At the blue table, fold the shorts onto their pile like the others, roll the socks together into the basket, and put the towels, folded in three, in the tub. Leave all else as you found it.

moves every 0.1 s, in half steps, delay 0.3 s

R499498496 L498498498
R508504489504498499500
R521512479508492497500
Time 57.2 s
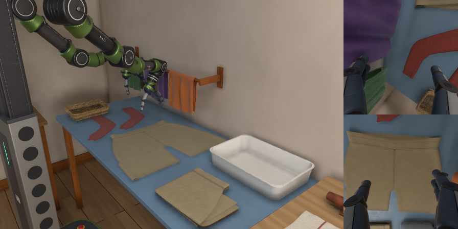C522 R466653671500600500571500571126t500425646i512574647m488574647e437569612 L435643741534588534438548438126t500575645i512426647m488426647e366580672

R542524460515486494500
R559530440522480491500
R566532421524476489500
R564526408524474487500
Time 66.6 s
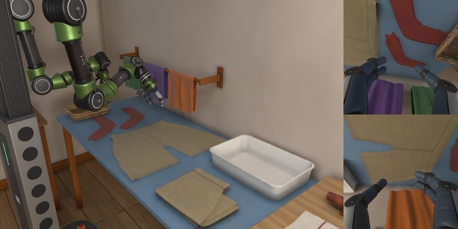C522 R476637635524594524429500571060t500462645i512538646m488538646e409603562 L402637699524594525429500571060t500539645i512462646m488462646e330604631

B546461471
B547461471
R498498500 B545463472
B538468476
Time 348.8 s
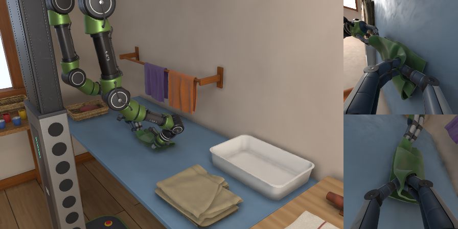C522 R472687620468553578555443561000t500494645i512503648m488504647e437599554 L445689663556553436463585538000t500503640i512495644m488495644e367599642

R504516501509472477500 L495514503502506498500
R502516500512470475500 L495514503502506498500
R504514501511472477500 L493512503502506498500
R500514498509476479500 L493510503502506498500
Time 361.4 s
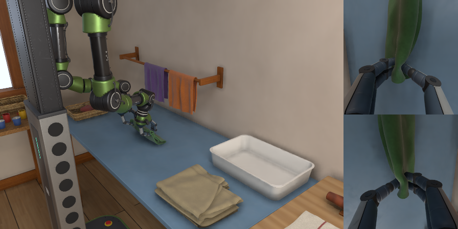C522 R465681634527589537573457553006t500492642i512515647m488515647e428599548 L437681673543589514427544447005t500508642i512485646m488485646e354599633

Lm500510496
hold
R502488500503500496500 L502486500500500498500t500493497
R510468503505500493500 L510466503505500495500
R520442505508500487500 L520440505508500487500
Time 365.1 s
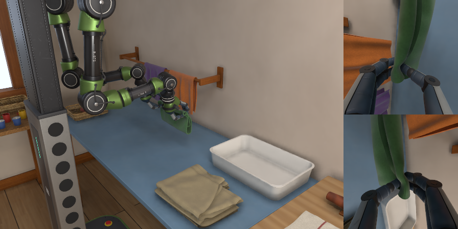C522 R510642607551566554554426540005t500494642i512515647m488516647e415598542 L482642645568566532446574460004t500506642i512484647m488485647e368599638

hold
hold
hold
hold
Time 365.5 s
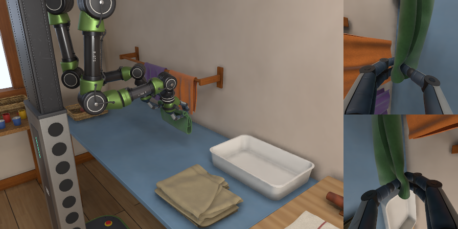C522 R510642607551566554554426540005t500494642i512515647m488516647e415598542 L482642645568566532446574460004t500506642i512484647m488485647e368599638

hold
hold
B500496500
B501489500
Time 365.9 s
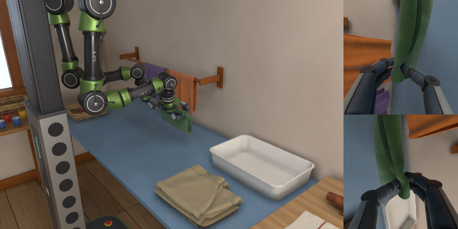C522 R510642607551566554554426540005t500494642i512515647m488516647e415598542 L482642645568566532446574460004t500506642i512484647m488485647e368599638

B501481500
L503500494502500500500 B502473500
B502464500
B502456499
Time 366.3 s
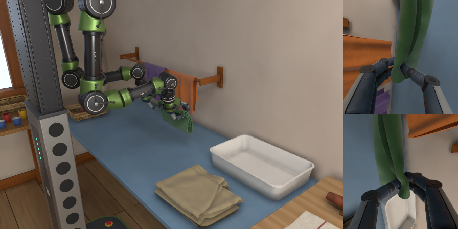C522 R512642605551566554554426540005t500494642i512515647m488516647e418598539 L484642643568566532446574460004t500506642i512484647m488485647e371599635

B502450499
B503445500
B504441500
B504437500
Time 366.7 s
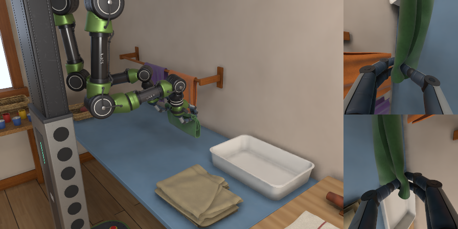C522 R524642591551566554554426539005t500494642i512515647m488516647e429598526 L496642628568566532446574461004t500506642i512484647m488485647e382599622

B504434499
B504433499
B504433499
B503433500
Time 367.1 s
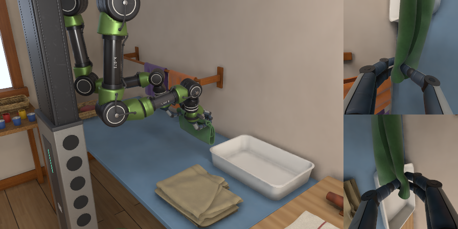C522 R540642571551566554554426540005t500494642i512515647m488516647e445598506 L512643609568566532446574460004t500506642i512484647m488485647e398599602

B503435500
B503438500
B503443499
B503448500
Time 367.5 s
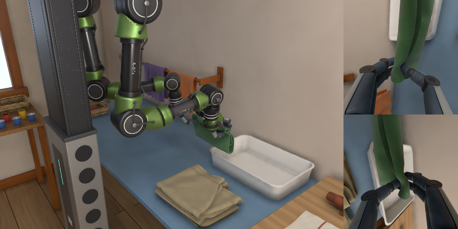C522 R558642549551566554554426539005t500494642i512515647m488516647e463598485 L530643587568566532446574461004t500506642i512484647m488485647e416599581

B503454500
B503460500
B502468499
B501476500
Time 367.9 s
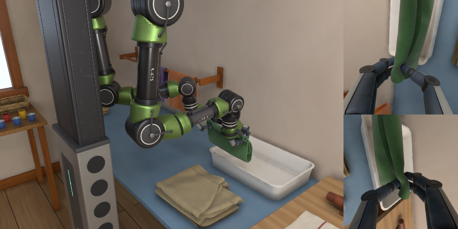C522 R572642531551566554554426539005t500494642i512515647m488516647e477598468 L544642569568566532446574461004t500506642i512484647m488485647e430599564

B500485500
B500493500
hold
hold
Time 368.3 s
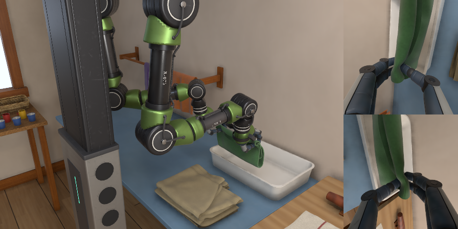C522 R579642523551566554554426539005t500494642i512515647m488516647e483598459 L551643561568566532446574461004t500506642i512484647m488485647e436599555

hold
hold
hold
hold
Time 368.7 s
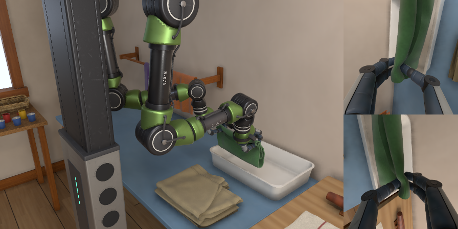C522 R578642523552566554554426539005t500494642i512515647m488516647e484598459 L551642561568566532446574461004t500506642i512484647m488485647e437599555

hold
hold
hold
R514498514 L514500514
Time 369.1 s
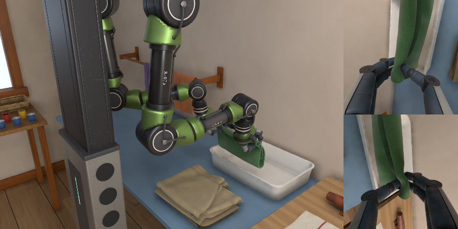C522 R579642523551566554554426539005t500494642i512515647m488516647e483598459 L551642561568566532446574461004t500506642i512484647m488485647e437599555

R534500529 L534500529
R562502549500500502500 L562500549498500502500
R578504562497500504500 L578502562
R589502571 L589502571497500504500
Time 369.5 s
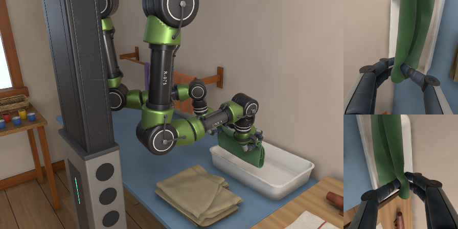C522 R581642525552566554554426539005t500494642i512515647m488516647e486598460 L553643563568566532446574461004t500506642i512484647m488485647e439599555

R590502574t500509496i500485494m500487494 L588502573t500492497i500514494m500512495
R588500573498498502500t500512494i500483493m500485493 L588500573498500502500t500489495i500516493m500514494
R585500571t500514493i500481492m500482492 L585500571498500502500t500487493i500518492m500517493
R579498566497500504500t500517491i500479490m500481491 L581498568t500484492i500520491m500519492
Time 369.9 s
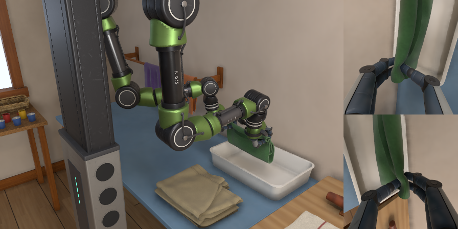C522 R596643536550568553556427540005t500494642i512515647m488515647e503599470 L568643574566568531444573460004t500506642i512485647m488485647e454597557

R574500561t500519489i500477489m500479490 L574500561500500502500t500482490i500522490m500521491
R559498551t500520489i500476489m500478490 L560498549500500502500t500480488i500524488m500523489
R545498539 L543498537
R523498522 L523498522
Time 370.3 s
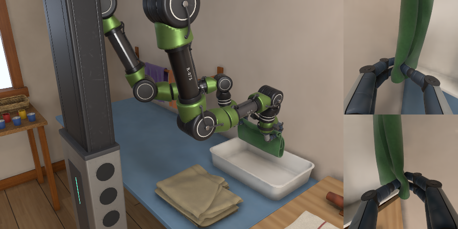C522 R610644548549570553557429541003t500494642i512515647m488515646e519595480 L583644586566569530443572459003t500506642i512485647m488486647e471591562

Rt500515492i500481491m500482492 Lt500484492i500520491m500518492
Rt500510496i500485494m500487495 Lt500490496i500515494m500513495
Rt500506498i500488495m500490496 Lt500494498i500512496m500510496
Rm500490496
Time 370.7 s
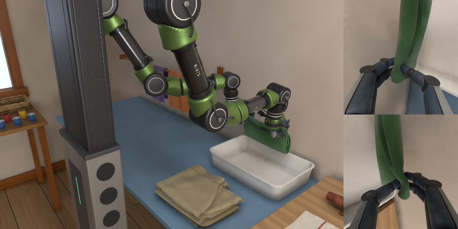C522 R616644554549570553557429541003t500494642i512515647m488514646e526593485 L589644591565570530443571459003t500506642i512485647m488486647e478587565

Ri500488495 Lt500493497
hold
R498504500e506504503 L498504502e504504503
R498518500e506518503 L498518500e504518503
